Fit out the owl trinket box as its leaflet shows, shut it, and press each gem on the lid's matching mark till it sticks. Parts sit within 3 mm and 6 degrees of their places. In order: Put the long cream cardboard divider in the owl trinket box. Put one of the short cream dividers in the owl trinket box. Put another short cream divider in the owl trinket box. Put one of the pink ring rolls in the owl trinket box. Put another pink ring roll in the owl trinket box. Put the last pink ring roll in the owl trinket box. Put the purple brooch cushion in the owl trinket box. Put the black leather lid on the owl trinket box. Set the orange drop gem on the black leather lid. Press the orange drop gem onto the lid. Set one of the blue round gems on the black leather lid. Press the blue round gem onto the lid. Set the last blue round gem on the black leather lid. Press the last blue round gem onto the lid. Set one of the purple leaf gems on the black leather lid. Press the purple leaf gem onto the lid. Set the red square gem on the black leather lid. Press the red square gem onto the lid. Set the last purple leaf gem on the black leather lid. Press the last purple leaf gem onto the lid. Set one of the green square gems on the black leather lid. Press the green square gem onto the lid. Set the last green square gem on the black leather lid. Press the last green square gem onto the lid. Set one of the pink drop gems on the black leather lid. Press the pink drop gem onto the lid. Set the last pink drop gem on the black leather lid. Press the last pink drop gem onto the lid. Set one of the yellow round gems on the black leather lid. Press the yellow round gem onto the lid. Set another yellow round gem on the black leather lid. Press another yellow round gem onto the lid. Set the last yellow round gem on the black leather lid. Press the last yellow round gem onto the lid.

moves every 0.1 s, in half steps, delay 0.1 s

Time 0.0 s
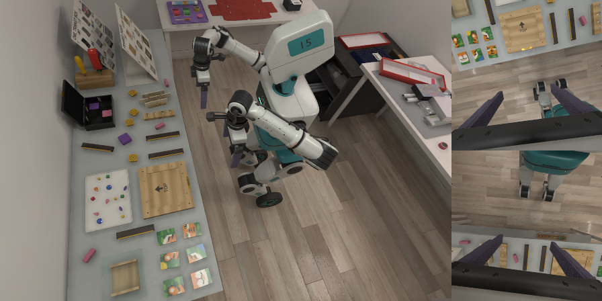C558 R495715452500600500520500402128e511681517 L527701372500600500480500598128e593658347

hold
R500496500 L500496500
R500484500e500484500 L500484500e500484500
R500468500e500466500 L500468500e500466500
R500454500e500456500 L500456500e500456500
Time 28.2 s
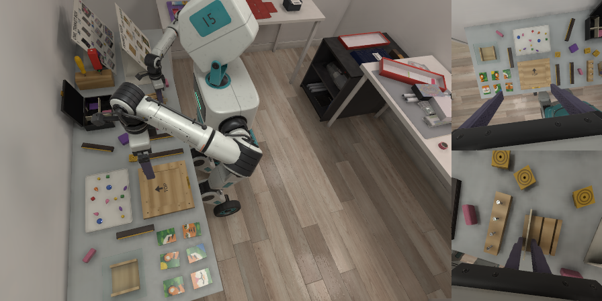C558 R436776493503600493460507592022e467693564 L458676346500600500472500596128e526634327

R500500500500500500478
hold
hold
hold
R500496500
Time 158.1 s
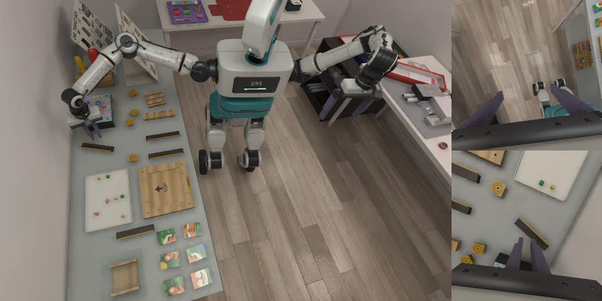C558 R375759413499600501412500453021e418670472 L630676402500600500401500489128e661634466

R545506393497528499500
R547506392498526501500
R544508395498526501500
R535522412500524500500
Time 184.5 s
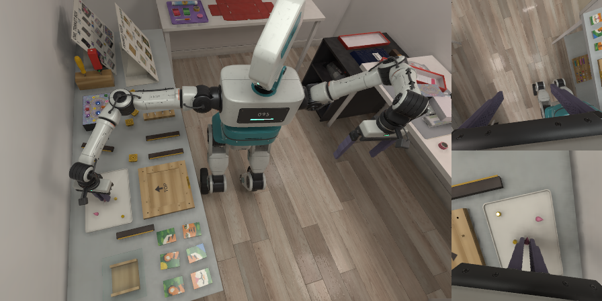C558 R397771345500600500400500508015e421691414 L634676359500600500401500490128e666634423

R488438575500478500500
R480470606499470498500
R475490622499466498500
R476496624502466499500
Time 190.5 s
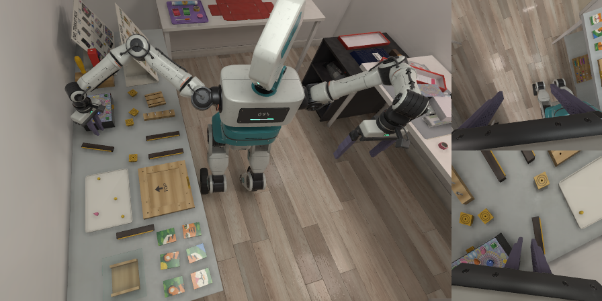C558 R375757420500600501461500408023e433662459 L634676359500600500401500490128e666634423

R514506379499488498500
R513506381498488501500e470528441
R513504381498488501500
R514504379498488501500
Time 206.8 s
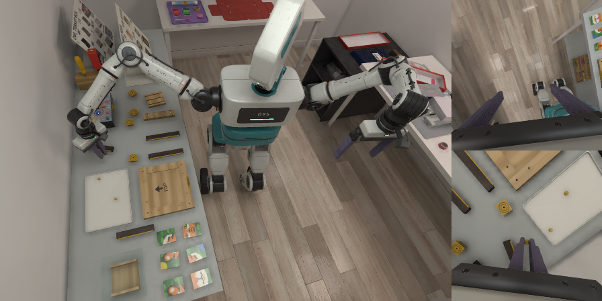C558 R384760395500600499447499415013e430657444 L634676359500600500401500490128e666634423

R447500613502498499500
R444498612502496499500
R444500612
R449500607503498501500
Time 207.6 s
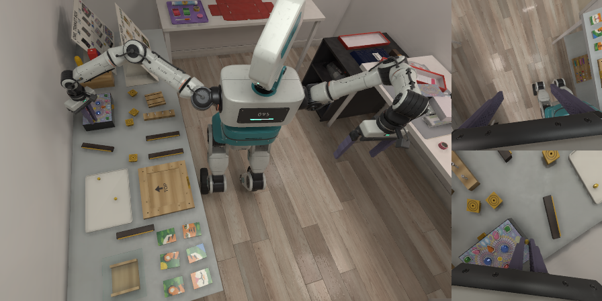C558 R362760441501600499450499413013e431667458 L634676359500600500401500490128e666634423

R493500513
hold
hold
R500512500
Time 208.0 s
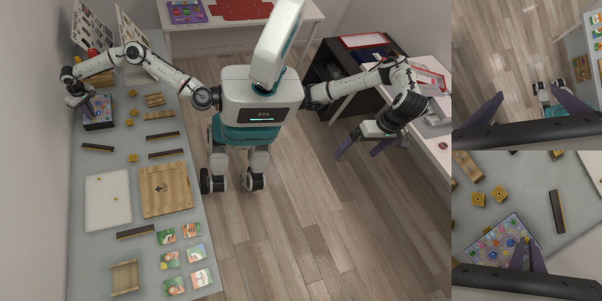C558 R360760446500600499451499413013e430669459 L634676359500600500401500490128e666634423

R498524501
R497526499
R499520498
R500512500
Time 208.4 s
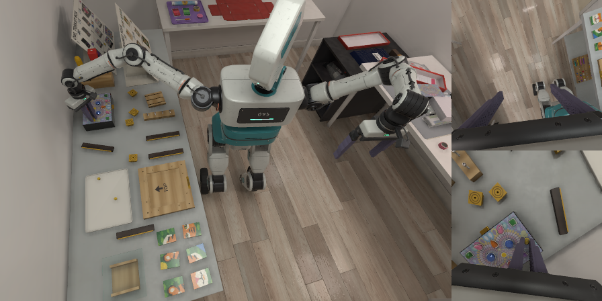C558 R360764446500600499451499413013e430671459 L634676359500600500401500490128e666634423

hold
R500500500
hold
R500500500502500499507
hold
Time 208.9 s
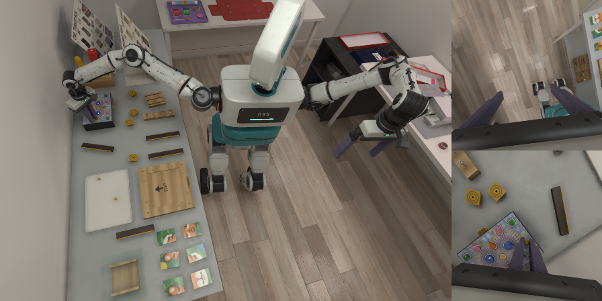C558 R360765446500600500451500413013e429671459 L634676359500600500401500490128e666634423

R500500500500500500500
hold
R500498500
R500490500
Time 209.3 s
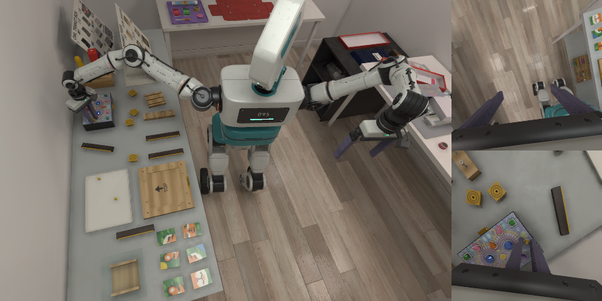C558 R360765446500600500451500413020e429671458 L634676359500600500401500490128e666634423

R500482500
R497484495
R495492487
R493498483
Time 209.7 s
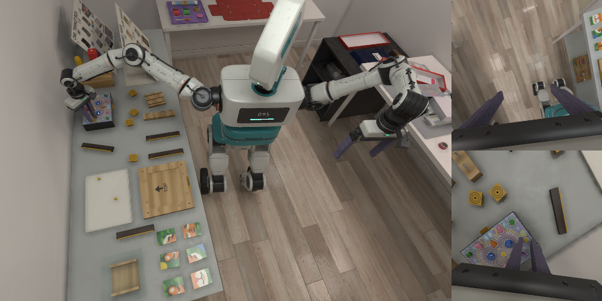C558 R360762445500600500451500413020e430670458 L635676359500600500401500490128e666634423

R491502484
R494506489
R498510496
R500512500
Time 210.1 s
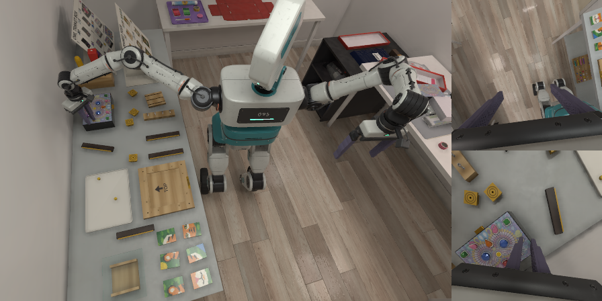C558 R358763442500600500451500413020e428671456 L634676359500600500401500490128e666634423

R500512500
R500512500
hold
hold
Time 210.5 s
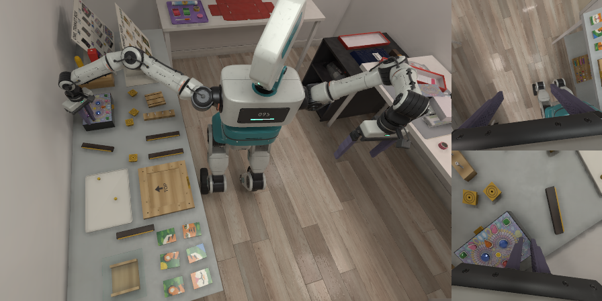C558 R358763442500600500451500413020e428672456 L635676359500600500401500490128e666634423

hold
hold
R500484500
R503460494
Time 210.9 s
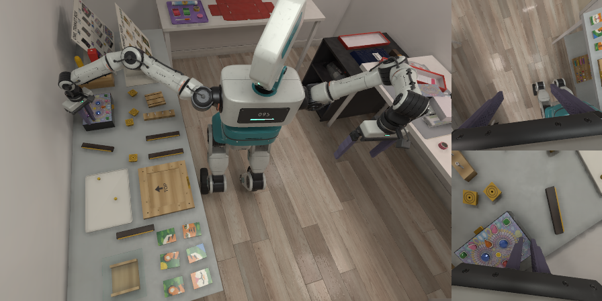C558 R358763442500600500451500413020e428672456 L635676359500600500401500490128e666634423

R521460459500506500500
R540478419500512500500
R549496397500512500500
R551504393500514500500
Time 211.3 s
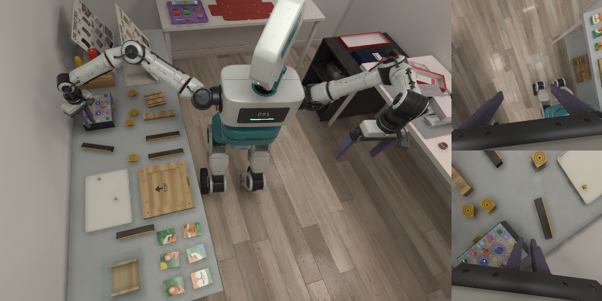C558 R364757430500600501446500416020e430664454 L635676359500600500401500490128e666634423

R553506392498514501500e499478473
R554506389497514499500
R554506389497514499500
R552508390499514498500
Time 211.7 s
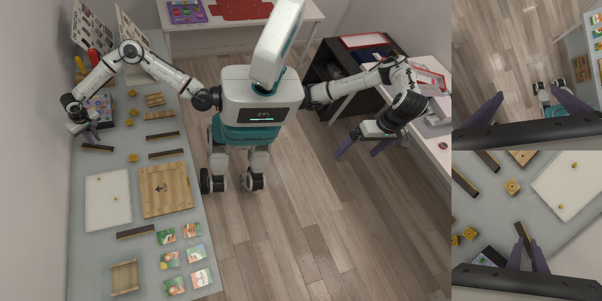C558 R376758406499600501438500422020e430658448 L634676359500600500401500490128e666634423

R552506390499514498500
R555506391499514498500
R553506392498514501500
R553508392498514501500
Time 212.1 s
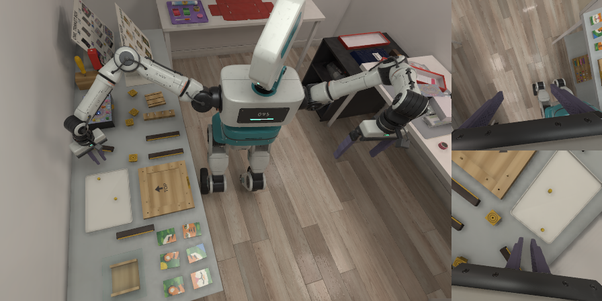C558 R388759382500600501430501429020e428658436 L634676359500600500401500490128e666634423

R552508390497514499500
R551510393497514499500
R544520408500512500500
R535534429500508500500
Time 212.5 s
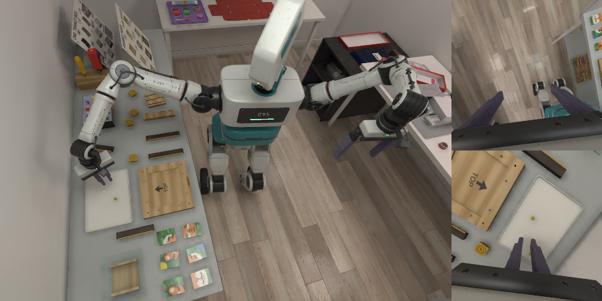C558 R399761358500600501423500437020e425663424 L634676359500600500401500490128e666634423

R518542458497504499500
R506538486
R501522497
hold
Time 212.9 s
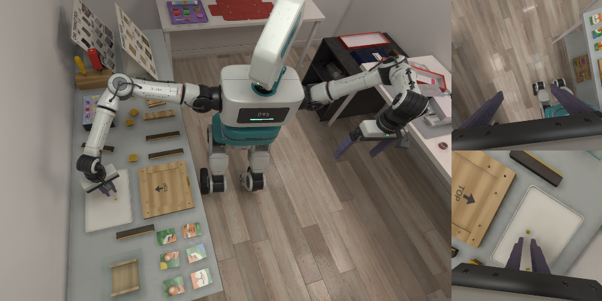C558 R403770351500600500421500439020e422673418 L634676359500600500401500490128e666634423

hold
hold
R504516491500498500504
R509534484500496500500
R509542486500496500500
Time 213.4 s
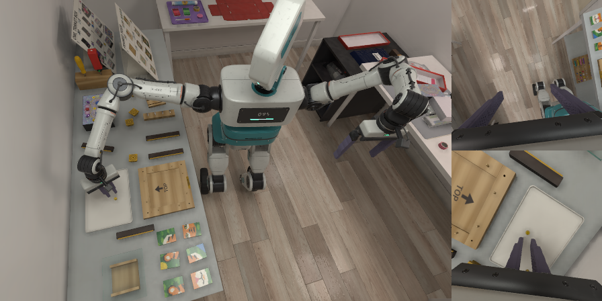C558 R403771350500600500421500438020e422675417 L635676359500600500401500490128e666634423

R505534493
R501520497
hold
R500500500
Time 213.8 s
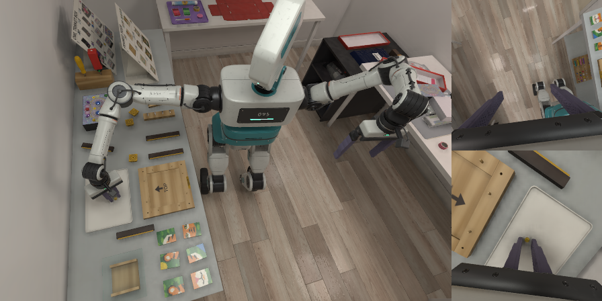C558 R404778348500600500422500437024e421681415 L634676359500600500401500490128e666634423

hold
hold
hold
R500500500500500500488
hold
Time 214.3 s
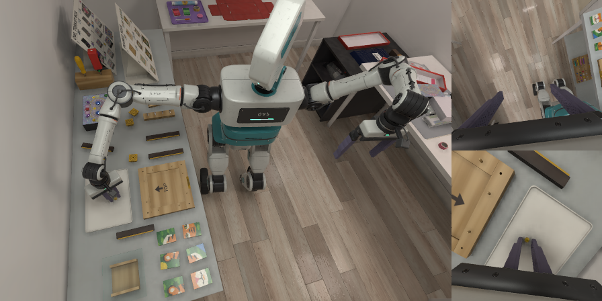C558 R404778348500600500422500437024e421681415 L634676359500600500401500490128e666634423

hold
hold
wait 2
R500476500
R499450503
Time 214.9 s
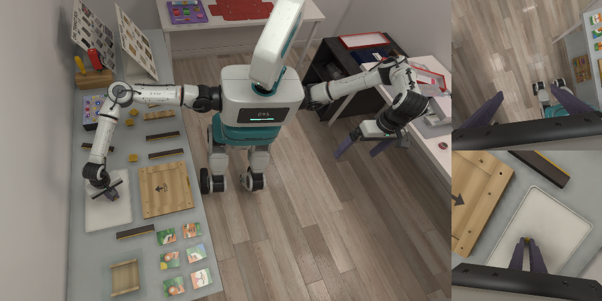C558 R404778348500600500422500437013e421681415 L634676359500600500401500490128e666634423

R491424516500506500500
R481416537500514500500
R464438569500528500500
R450470597502538499500
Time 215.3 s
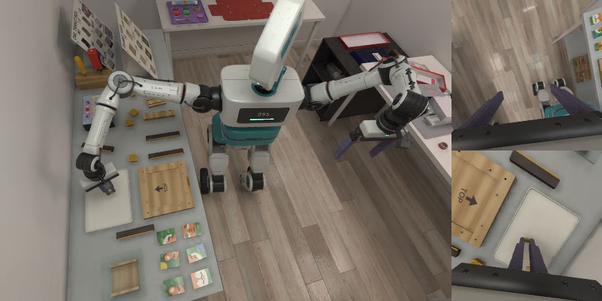C558 R402764352499600499419499441013e424668419 L634676359500600500401500490128e666634423

R443488610501544497500
R444492612500544500500
R447494604500540500500
R454494591502536499500
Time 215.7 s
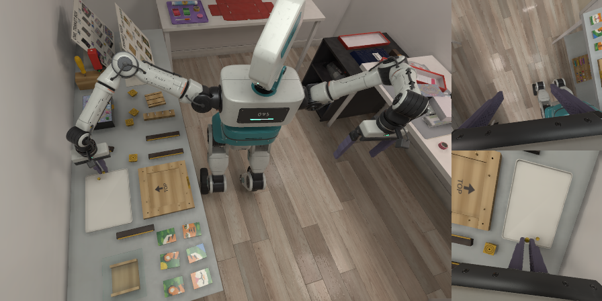C558 R390759375500600499405500469013e428657431 L634676359500600500401500490128e666634423

R464496569503528501500
R475498547503518501500
R486498525
R495500507500502500500
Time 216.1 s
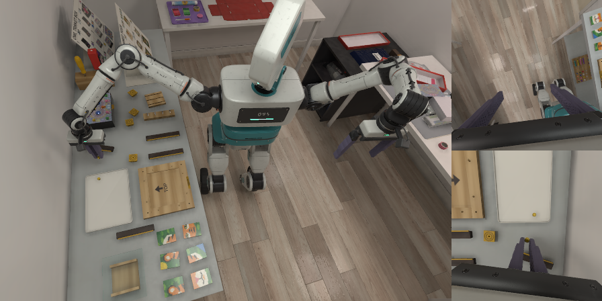C558 R382758391500600500400500490013e430654437 L634676359500600500401500490128e666634423

hold
R502500499
B498500500
B490500500
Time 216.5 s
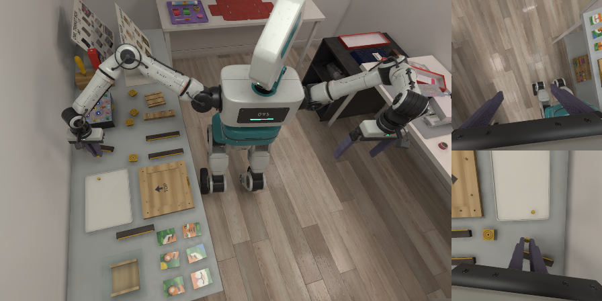C558 R382758392500600500400500491013e430654437 L634676359500600500401500490128e666634423

B476500500
B461500500
B451500500
B449500499
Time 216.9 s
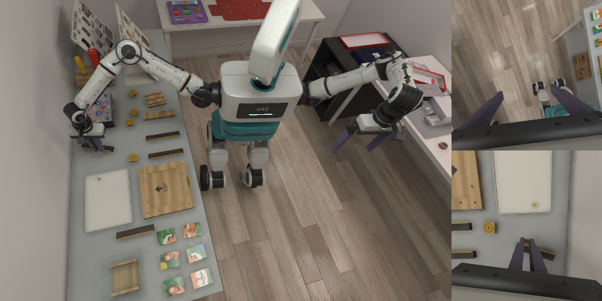C558 R381758401500600500400500491013e429654446 L633676368500600500401500490128e665634432

B454500499
B465500500
B480500500
hold
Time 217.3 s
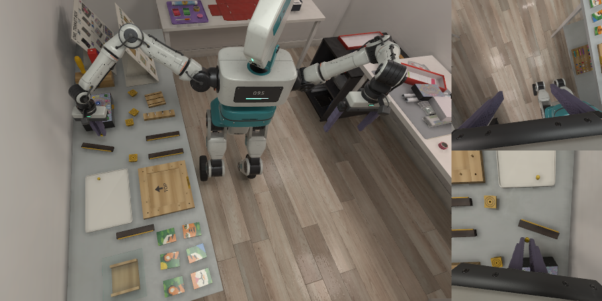C558 R379758422500600499400500491013e427654467 L631676389500600500401500490128e663634452

hold
hold
hold
hold
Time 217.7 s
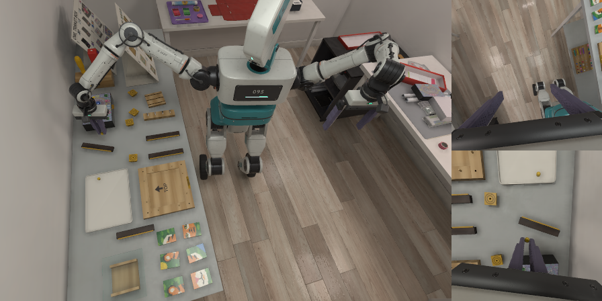C558 R379758423500600500400500491013e427654468 L631676389500600500401500490128e662634453

hold
hold
R489500522500506500500
R476498547500514500500
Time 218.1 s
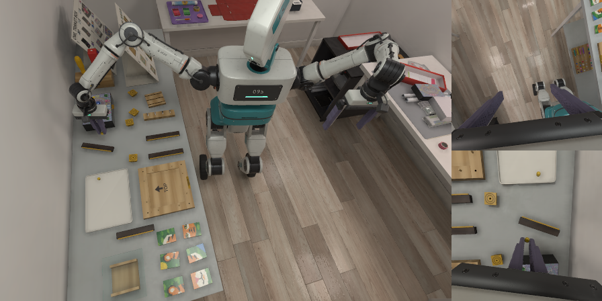C558 R378758423500600500400500492013e427654468 L631676390500600500401500490128e662634453

R462498573500522500500
R454498591500528500500
R447500604500536500500
R444502607500542500500
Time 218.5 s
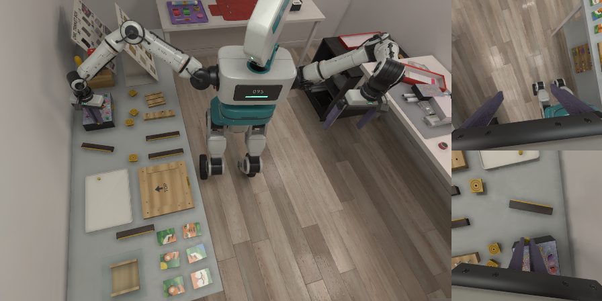C558 R369758441500600499401500511013e427655473 L631676390500600500401500490128e662634453

R447506604503544501500
R454506591503542501500
R465506569502534499500
R476506547501524502500
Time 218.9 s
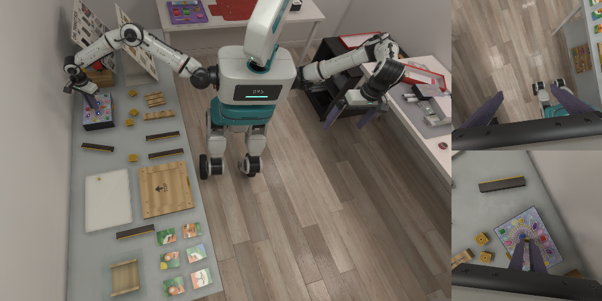C558 R359759462500600499409501542013e426660477 L631676390500600500401500490128e662634453

R488504525501512502500
hold
hold
hold
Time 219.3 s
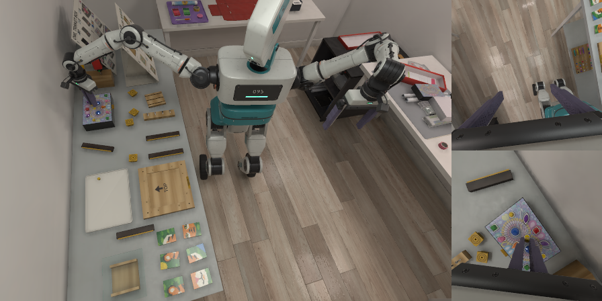C558 R357759466500600500413500549013e425663478 L631676390500600500401500490128e662634453

hold
hold
R499500498
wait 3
R500512500
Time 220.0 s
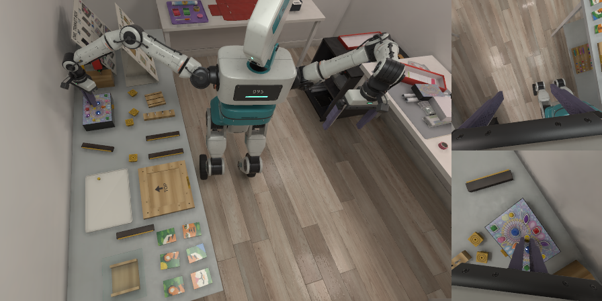C558 R356759466500600500413500548013e425663478 L631676390500600500401500490128e662634453

R500524500
R500528500
R501522502
R500512500
